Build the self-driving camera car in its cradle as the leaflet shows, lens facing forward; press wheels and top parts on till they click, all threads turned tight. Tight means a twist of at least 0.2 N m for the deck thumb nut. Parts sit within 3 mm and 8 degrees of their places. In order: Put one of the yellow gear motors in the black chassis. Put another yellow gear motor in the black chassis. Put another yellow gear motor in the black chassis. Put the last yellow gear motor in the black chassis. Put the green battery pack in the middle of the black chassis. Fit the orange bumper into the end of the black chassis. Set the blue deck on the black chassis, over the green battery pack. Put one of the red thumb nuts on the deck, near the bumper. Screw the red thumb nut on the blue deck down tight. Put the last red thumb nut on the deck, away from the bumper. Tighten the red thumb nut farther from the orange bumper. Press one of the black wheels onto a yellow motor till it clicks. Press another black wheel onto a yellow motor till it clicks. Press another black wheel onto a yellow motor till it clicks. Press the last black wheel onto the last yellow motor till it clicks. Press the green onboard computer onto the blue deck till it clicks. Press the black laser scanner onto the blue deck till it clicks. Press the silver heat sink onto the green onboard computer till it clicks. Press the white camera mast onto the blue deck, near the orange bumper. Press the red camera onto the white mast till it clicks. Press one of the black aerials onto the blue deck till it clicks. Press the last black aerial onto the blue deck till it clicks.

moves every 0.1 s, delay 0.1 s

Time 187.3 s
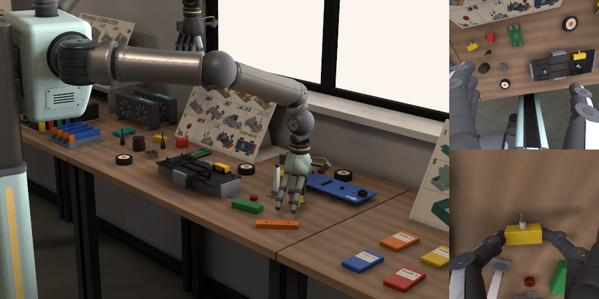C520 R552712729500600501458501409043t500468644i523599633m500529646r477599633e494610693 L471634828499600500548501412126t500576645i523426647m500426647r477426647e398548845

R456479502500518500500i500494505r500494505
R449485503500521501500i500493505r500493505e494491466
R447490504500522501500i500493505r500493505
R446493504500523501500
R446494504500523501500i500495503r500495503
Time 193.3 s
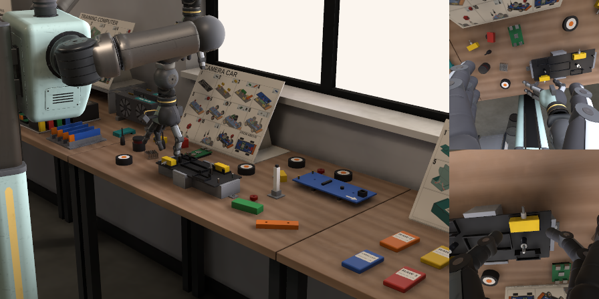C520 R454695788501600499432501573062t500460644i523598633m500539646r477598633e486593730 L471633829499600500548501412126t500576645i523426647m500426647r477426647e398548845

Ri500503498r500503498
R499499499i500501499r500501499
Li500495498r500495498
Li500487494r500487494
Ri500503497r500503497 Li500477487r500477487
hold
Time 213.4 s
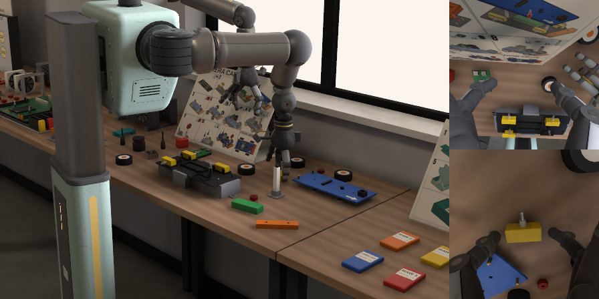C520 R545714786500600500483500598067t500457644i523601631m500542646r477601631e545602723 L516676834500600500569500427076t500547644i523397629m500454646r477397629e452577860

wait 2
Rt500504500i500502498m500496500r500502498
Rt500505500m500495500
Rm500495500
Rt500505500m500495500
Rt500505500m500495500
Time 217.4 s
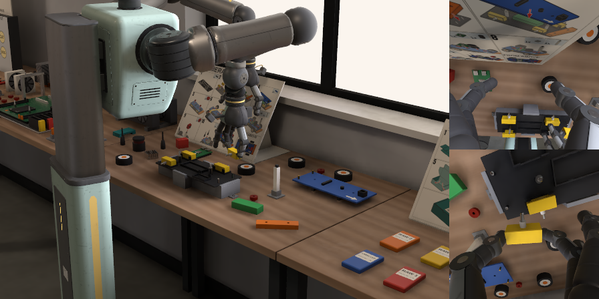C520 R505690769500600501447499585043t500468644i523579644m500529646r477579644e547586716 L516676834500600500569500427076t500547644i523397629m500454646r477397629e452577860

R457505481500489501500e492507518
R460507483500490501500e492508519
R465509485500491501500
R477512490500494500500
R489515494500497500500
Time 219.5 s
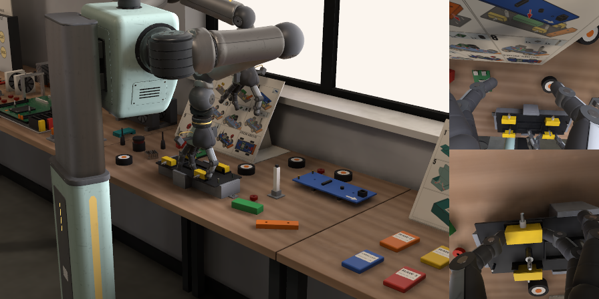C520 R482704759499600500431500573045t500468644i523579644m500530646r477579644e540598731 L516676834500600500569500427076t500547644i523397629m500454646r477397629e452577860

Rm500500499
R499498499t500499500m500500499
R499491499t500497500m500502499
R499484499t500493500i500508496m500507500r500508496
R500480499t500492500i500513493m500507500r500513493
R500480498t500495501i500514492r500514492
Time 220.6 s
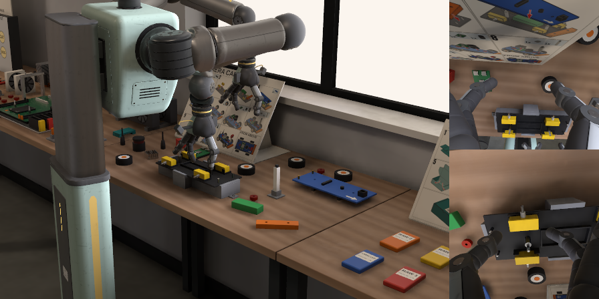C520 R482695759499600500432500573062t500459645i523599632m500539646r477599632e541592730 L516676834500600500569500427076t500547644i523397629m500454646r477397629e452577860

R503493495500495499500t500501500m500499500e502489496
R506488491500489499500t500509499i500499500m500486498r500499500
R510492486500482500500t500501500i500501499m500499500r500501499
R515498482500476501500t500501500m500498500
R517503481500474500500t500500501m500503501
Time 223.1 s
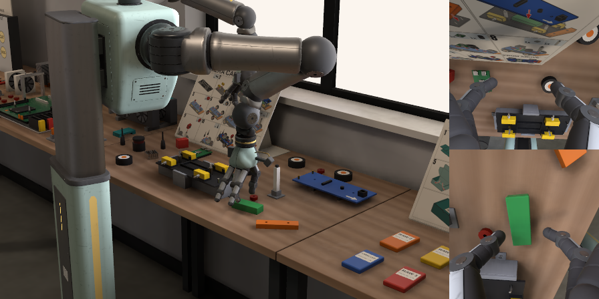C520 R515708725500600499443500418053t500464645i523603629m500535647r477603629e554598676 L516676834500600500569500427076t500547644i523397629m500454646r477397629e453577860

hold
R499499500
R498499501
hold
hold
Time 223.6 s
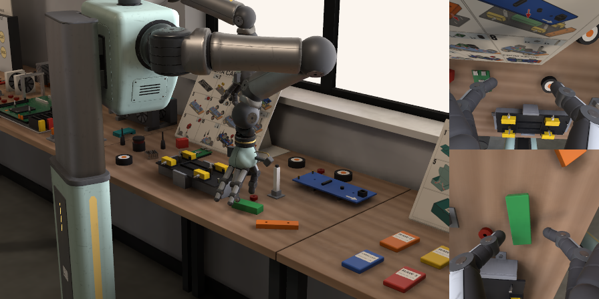C520 R515707725501600500443500418053t500464645i523603629m500535647r477603629e554598677 L516676834500600500569500427076t500547644i523397629m500454646r477397629e452577860

hold
R504508500 Le500505499
R507517500
R505519500
R502516500
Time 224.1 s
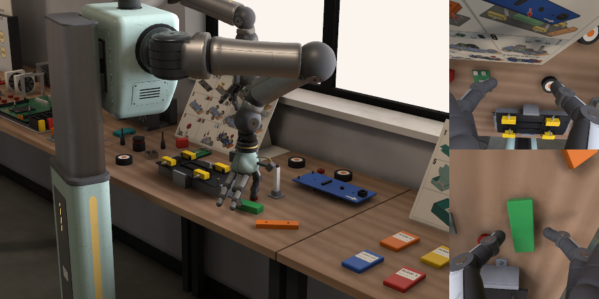C520 R517712726500600499442500418053t500464645i523603629m500535647r477603629e554601676 L516676834500600500569500427076t500547644i523397629m500454646r477397629e452578860

R499510500
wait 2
R499499499
Rt500502500m500498500
Rt500505500m500495500
Rm500495500
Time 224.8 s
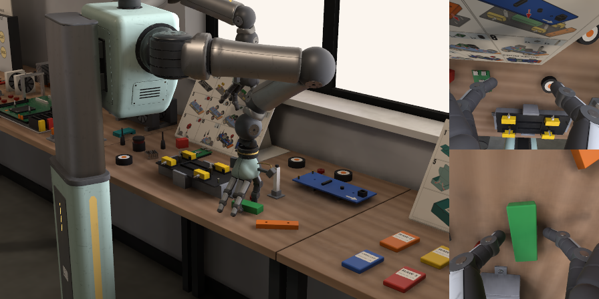C520 R517716726500600500443500418053t500464645i523603629m500534647r477603629e554604676 L516676834500600500569500427076t500547644i523397629m500454646r477397629e452578860

Rt500505500m500495500
Rt500505500m500495500
Rt500505500m500494500
Rt500505500m500494500
Rt500505500m500494500
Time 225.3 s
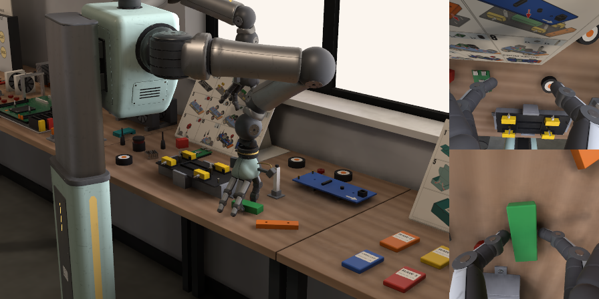C520 R517716726501600500443500418038t500471645i523603629m500527647r477603629e554604676 L516676834500600500569500427076t500547644i523397629m500454646r477397629e452578860

Rt500505500m500494500
Rt500501500m500498499
Rt500513496i500497503m500479492r500497503
Rt500525489i500494505m500462480r500494505
Rt500534483i500494505m500453470r500494505
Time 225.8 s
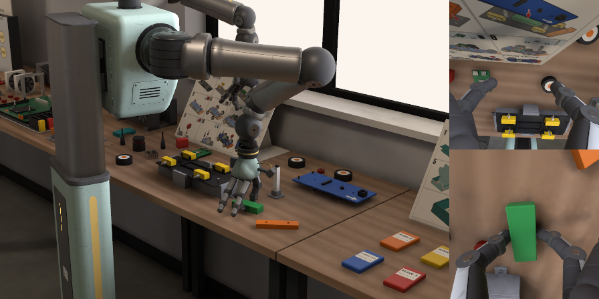C520 R517716726501600500443500418030t500474645i523602630m500522646r477602630e554604676 L516676834500600500569500427076t500547644i523397629m500454646r477397629e452578860

Ri500494505m500454471r500494505
Ri500494505m500453471r500494505
Ri500493505r500493505
Ri500493505r500493505
R499497500
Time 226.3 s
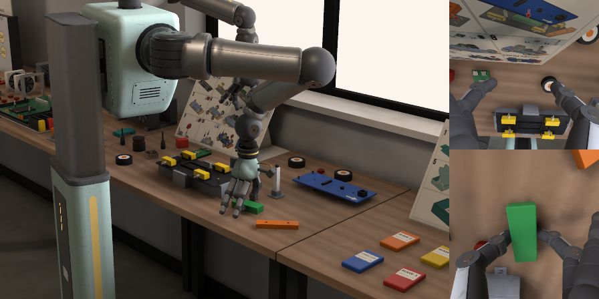C520 R517716726501600500443500418028t500476644i523591638m500522646r477591638e554604676 L516676834500600500569500427076t500547644i523397629m500454646r477397629e452578860

R497486502i500495503r500495503
R495473505
R489463514500501501500
R483459522500502501500i500497501r500497501e500473529
R478461529500502500500e498471542
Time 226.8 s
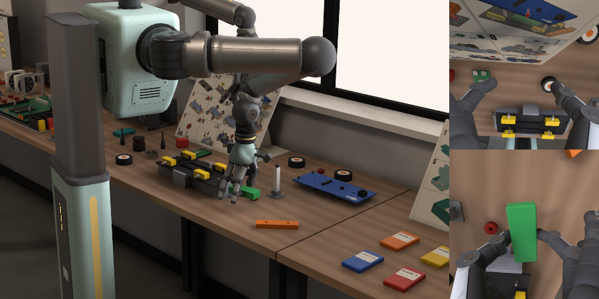C520 R513703730500600500442500419028t500476644i523585642m500522646r477585642e555598679 L516676834500600500569500427076t500547644i523397629m500454646r477397629e452578860

R475467533499503500500i500497502r500497502
R472474537499503500500i500495502r500495502
R470482539499504501500
R469489541499504501500i500498501r500498501
R468494542500504500500t500532485i500498501r500498501
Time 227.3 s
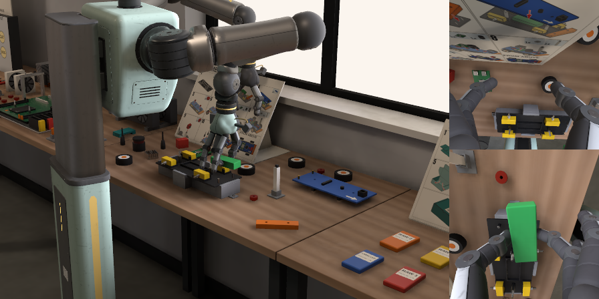C520 R499689750499600499436498423028t500476644i523579645m500522646r477579645e551587706 L516676834500600500569500427076t500547644i523397629m500454646r477397629e452577860

R468498542500505500500
R468499542500505501500e474493547
R470501540500504501500e470488544
R473503536500504500500e473497537
R477510529e480509528
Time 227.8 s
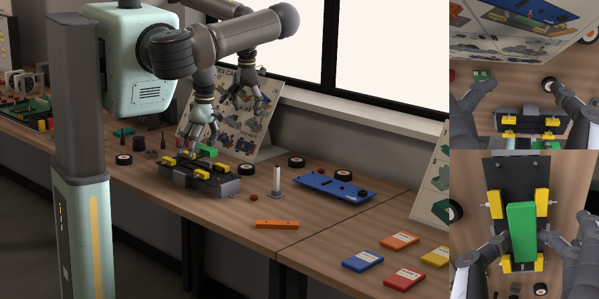C520 R482689773499600497430497428028t500476644i523578645m500522646r477578645e537585734 L516676834500600500569500427076t500547644i523397629m500454646r477397629e452578860

R483517521501502501500
R492521510e493523510
R497520502e498521504
R499513499e500512501
Re500503500
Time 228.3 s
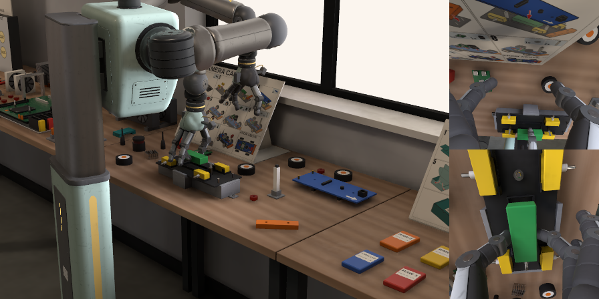C520 R475699781498600498428497430028t500476644i523577645m500522646r477577645e530594744 L516676834500600500569500427076t500547644i523397629m500454646r477397629e452578860

hold
hold
R500499498
hold
R500502499500501499500
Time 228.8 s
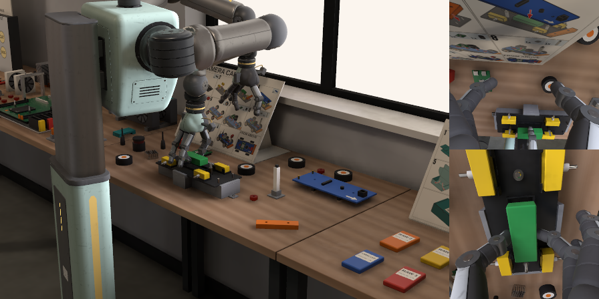C520 R475699781498600498428497430028t500476644i523577645m500522646r477577645e530594744 L516676834500600500569500427076t500547644i523397629m500454646r477397629e452577860

R500507498499501497500
R500511498499501497500
R500511498
R500508498
hold
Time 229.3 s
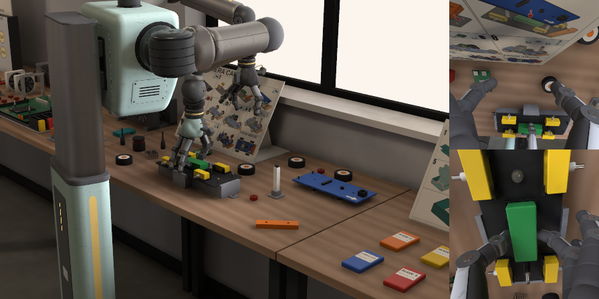C520 R475704781501600497427498431028t500476644i523577645m500522646r477577645e528597746 L516676834500600500569500427076t500547644i523397629m500454646r477397629e452577860

hold
hold
R500499498
R500495498
R500492498
R500491499500500500500
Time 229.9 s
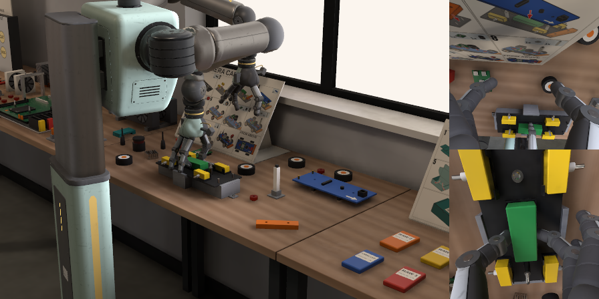C520 R476703781501600497427498431028t500476644i523577645m500522646r477577645e528597746 L516676834500600500569500427076t500547644i523397629m500454646r477397629e452577860

hold
hold
hold
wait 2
R500499498
hold
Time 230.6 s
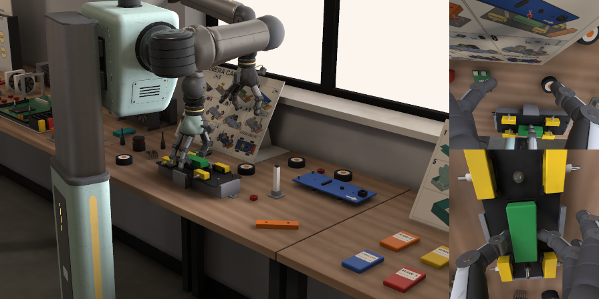C520 R476701781501600497427498431028t500476644i523577645m500522646r477577645e528595745 L516676834500600500569500427076t500547644i523397629m500454646r477397629e452577860

R500499498
hold
hold
R499502499500500499500
R498505500
R498506500500500499500
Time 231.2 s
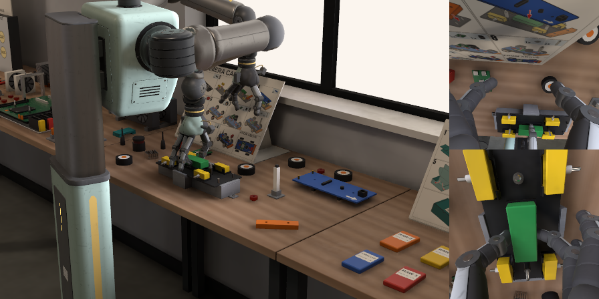C520 R476702780501600497427499431028t500476644i523577645m500522646r477577645e528596746 L516676834500600500569500427076t500547644i523397629m500454646r477397629e452577860

R499506499
R500504498
R500502498
hold
hold
R500502498500501500500t500517494m500473489
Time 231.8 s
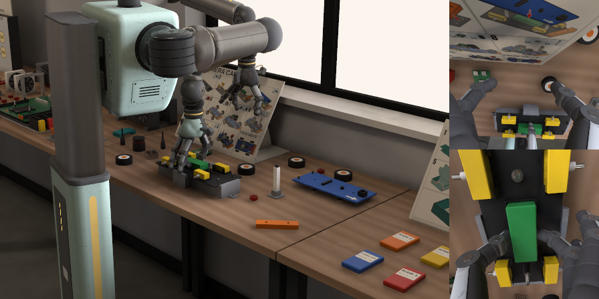C520 R475704781502600496427499431028t500476644i523577645m500522646r477577645e527597747 L516676834500600500569500427076t500547644i523397629m500454646r477397629e452577860

Rt500501500m500499500
Rt500499500m500500501
Rm500501500
Rt500500499
R500499498m500500499
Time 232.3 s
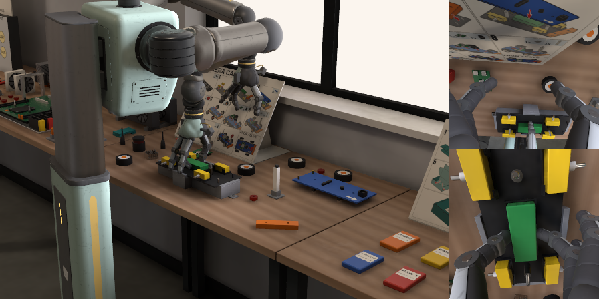C520 R475704781501600496427499432032t500474644i523577645m500524646r477577645e527597746 L516676834500600500569500427076t500547644i523397629m500454646r477397629e452577860

R500492498t500496500i500502499m500504500r500502499
R500485498t500492500i500513493m500509500r500513493
R499480499t500492501i500519489r500519489
R499480499t500496501i500518488m500504501r500518488
R499487499i500512491r500512491
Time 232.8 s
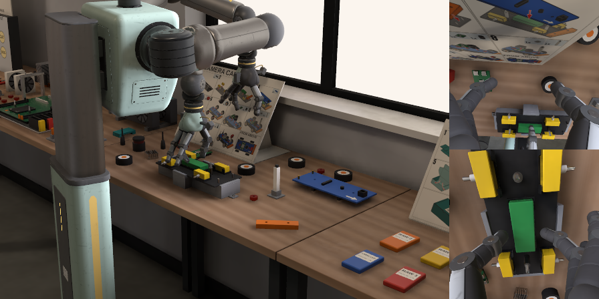C520 R475698781502600496427499432047t500467644i523592638m500532646r477592638e528594746 L516676834500600500569500427076t500547644i523397629m500454646r477397629e452577860

R500495499i500507494r500507494
Ri500505496r500505496
hold
R500499497t500501500
R505493491500498500500
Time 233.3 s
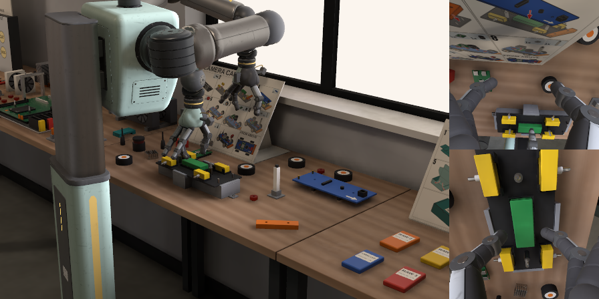C520 R476695781502600496427499432048t500466645i523603629m500532647r477603629e528592745 L516676834500600500569500427076t500547644i523397629m500454646r477397629e452577860

R511488482500496500500
R519492471500493500500
R526498461501491500500
R528503457501490501500
R527505457500489501500
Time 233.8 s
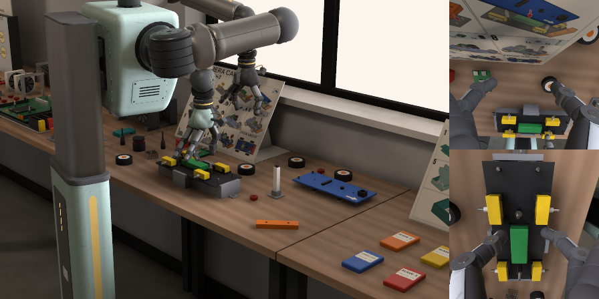C520 R485693767502600497435499424047t500467645i523603629m500532647r477603629e537588735 L516676834500600500569500427076t500547644i523397629m500454646r477397629e452577860

R527506457500489501500e522497457
R527506458500490500500
R528505458500490500500
R528505458500490501500
R527506458500490501500
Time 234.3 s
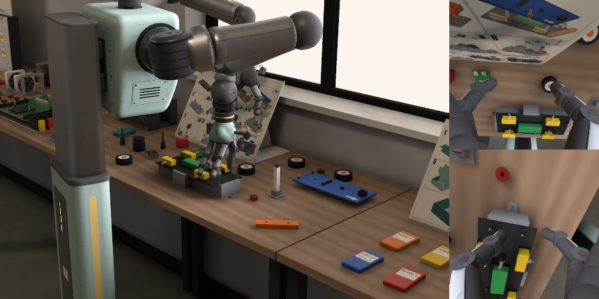C520 R501696744501600498452499412047t500467645i523603629m500532647r477603629e550587710 L516676834500600500569500427076t500547644i523397629m500454646r477397629e452578860

R527506457501489500500e508500441
R527506458501489500500e505505432
R528506459500490500500e500514425
R528507458500490500500e492519423
R528506459501489500500e484516426
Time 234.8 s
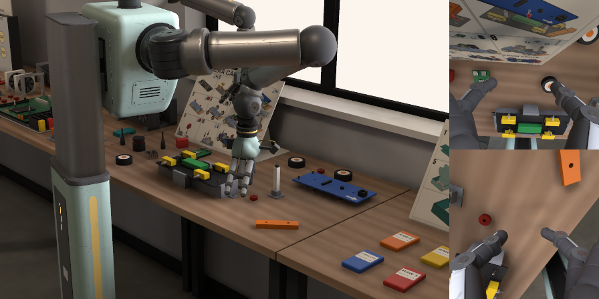C520 R517700721500600499471499404047t500467645i523603629m500532647r477603629e554591673 L516676834500600500569500427076t500547644i523397629m500454646r477397629e452578860

R527506459500489500500e479512433
R526506461500490499500e475513440
R524507464500491499500
R521509468500492500500
R513513480500494500500
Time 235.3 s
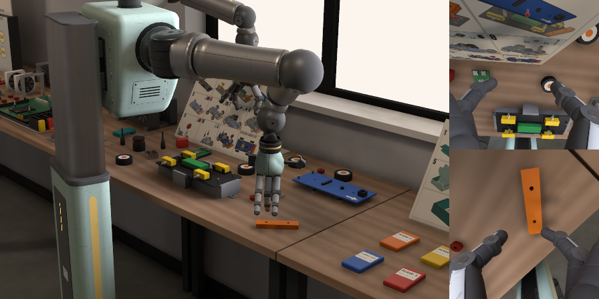C520 R532704700500600500489500401047t500467645i523603629m500532647r477603629e542598637 L516676834500600500569500427076t500547644i523397629m500454646r477397629e452577860

R506514491
R502509497500499499500
hold
hold
hold
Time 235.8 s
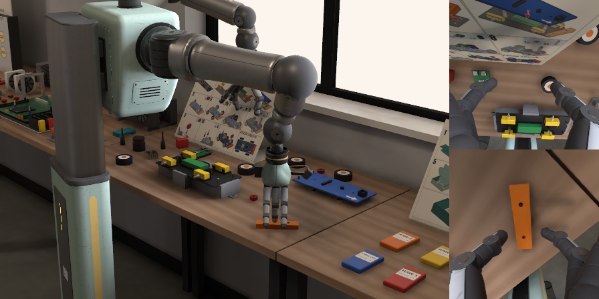C520 R535709695500600500493500400047t500467645i523603629m500532647r477603629e538600631 L516676834500600500569500427076t500547644i523397629m500454646r477397629e452577860

hold
hold
R499499501
hold
R498499501
hold
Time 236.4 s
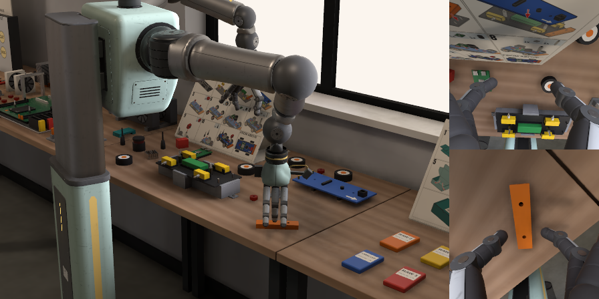C520 R535709696500600500493500400047t500467645i523603629m500532647r477603629e538600632 L516676834500600500569500427076t500547644i523397629m500454646r477397629e452577860

hold
R503507500
R507515500
R505518500500500501500
R501515500
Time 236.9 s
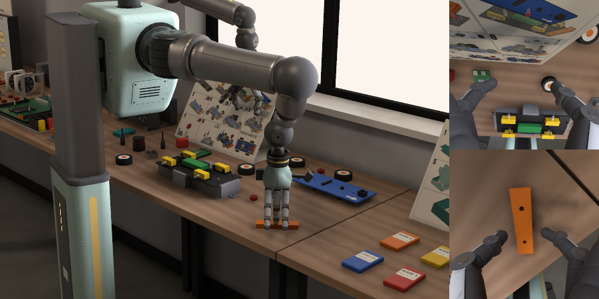C520 R536712696500600500493500400047t500467645i523603629m500532647r477603629e539601633 L516676834500600500569500427076t500547644i523397629m500454646r477397629e452577860

R499508499
hold
hold
hold
Rt500502500m500497500
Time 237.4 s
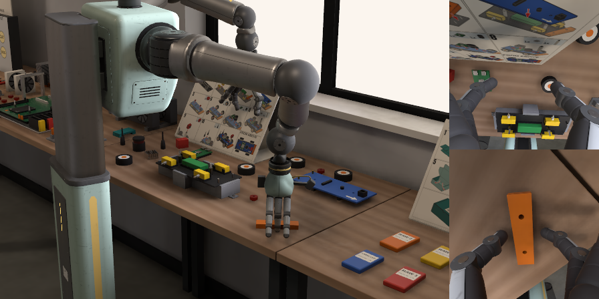C520 R537716696499600500493500400046t500467645i523603629m500531647r477603629e540603634 L516676834500600500569500427076t500547644i523397629m500454646r477397629e452577860

Rt500505500m500494500
R499500501t500505500
Rt500505500m500494500
Rt500505500m500494500
Rt500505500m500494500
Rt500505500m500494500
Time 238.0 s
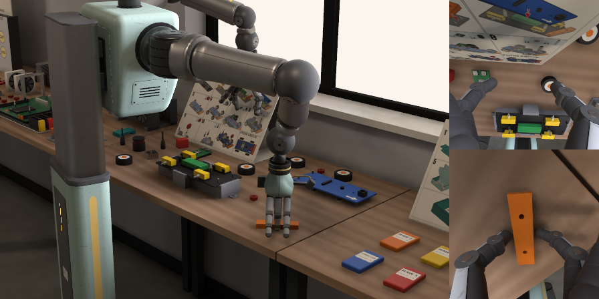C520 R537716696499600500493500400033t500474645i523603629m500524647r477603629e540603634 L516676834500600500569500427076t500547644i523397629m500454646r477397629e452577860

Rt500505500m500494500
Rt500505500m500494500
Rt500501500m500498500
Rt500512496i500498502m500480492r500498502
R499500500t500524489i500495504m500463480r500495504
Rt500533482i500494505m500453468r500494505
Ri500494505m500455470r500494505
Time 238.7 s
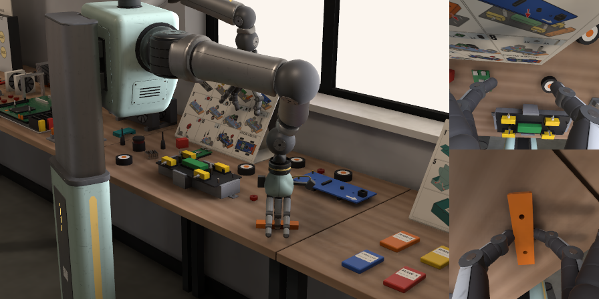C520 R537716696499600500493500400022t500479645i523601631m500518646r477601631e540603634 L516676834500600500569500427076t500547644i523397629m500454646r477397629e452577860

Rt500532483i500494505m500454469r500494505
Ri500494505r500494505
Ri500494505r500494504
R499497501
R497487504500498499500r500497502
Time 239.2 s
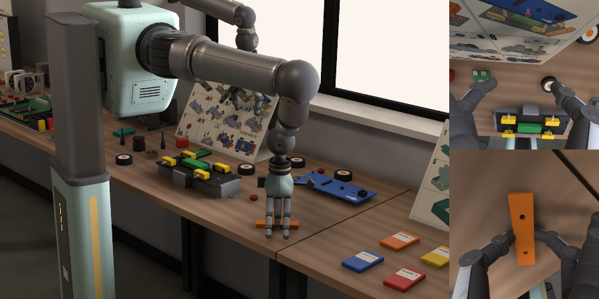C520 R537716696499600500493500400021t500480644i523592638m500519646r477591638e540603634 L516676834500600500569500427076t500547644i523397629m500454646r477397629e452577860

R493477510500495499500r500495503
R485474522500491500500
R477476535499486500500
R474482541499484499500
R473487544499483499500i500501499r500498501
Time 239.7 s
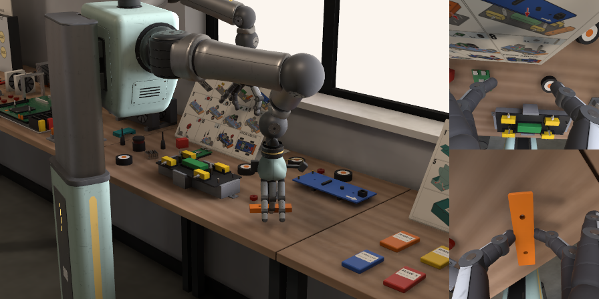C520 R531706705500600500507500400021t500480644i523588641m500519646r477585642e545600642 L516676834500600500569500427076t500547644i523397629m500454646r477397629e452577860

R472489544499482500500e523495566
R472489543499482500500e517494568
R473489543499482500500r500498501e510495568
R473490544499482500500e504494569
R473490543500483500500e497485567
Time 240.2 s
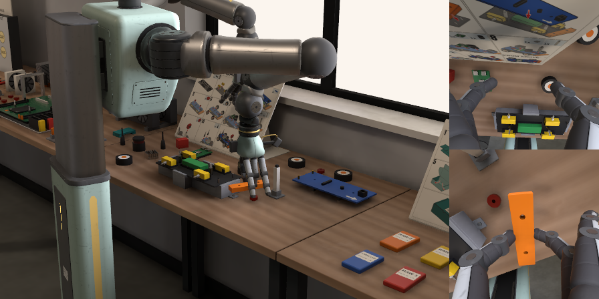C520 R516700730501600498540498408021t500480644i523584643m500519646r477583643e555598678 L516676834500600500569500427076t500547644i523397629m500454646r477397629e452578860

R473491541500484500500e492481563
R475493538499484500500r500498501e488491556
R478495535500485500500e488499544
R485504523500490500500e491505529
R492510511500495500500
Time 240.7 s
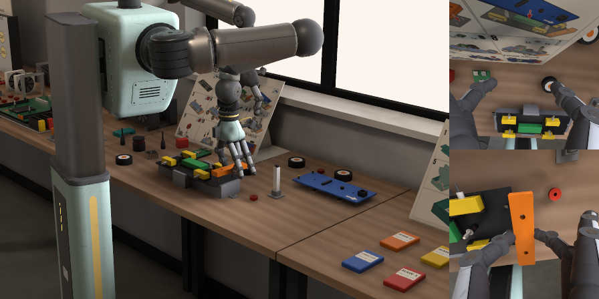C520 R502696752503600497566496425021t500480644i523584643m500519646r477581644e550592711 L516676834500600500569500427076t500547644i523397629m500454646r477397629e452578860

R497509503
hold
hold
hold
hold
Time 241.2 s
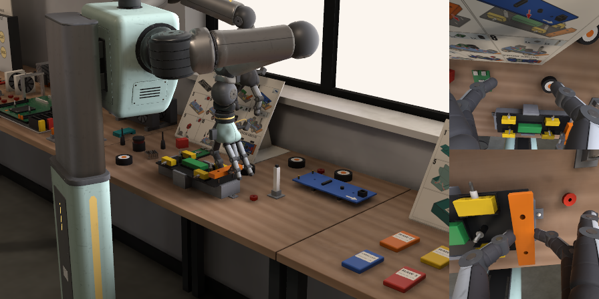C520 R500699755503600497569496428021t500480644i523584643m500519646r477581644e548595715 L516676834500600500569500427076t500547644i523397629m500454646r477397629e452578860

hold
hold
R500499498
hold
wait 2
R500504500
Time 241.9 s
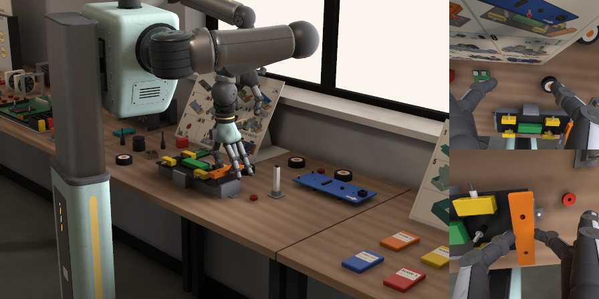C520 R501699755503600497569496428021t500480644i523584643m500519646r477581644e548594715 L516676834500600500569500427076t500547644i523397629m500454646r477397629e452578860

R500508500500500501500
R499509500
R499507499
hold
hold
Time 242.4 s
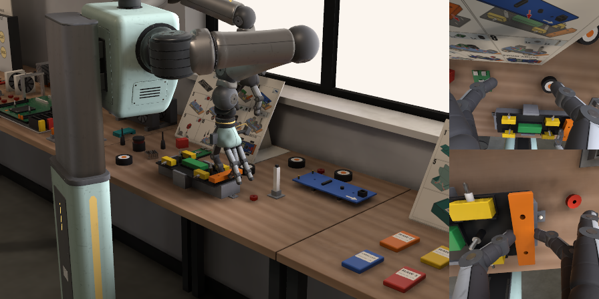C520 R501703755502600497569497428021t500480644i523584643m500519646r477581644e548597715 L516676834500600500569500427076t500547644i523397629m500454646r477397629e452578860

R500500499
R500500499
hold
hold
R499504499
R499508499
